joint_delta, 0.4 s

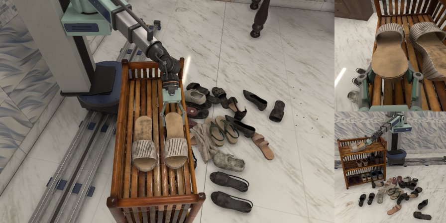R joints 50 79 90 90 -47 -41 -117, 464 -668 659, 5 -81 -58, -100 -6 -1, 62. Torso joints 421. Base. Camera 436 -1170 1386, 0 61 -79, 100 -1 0

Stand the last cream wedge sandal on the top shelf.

R499493500500500500501492 B500500500
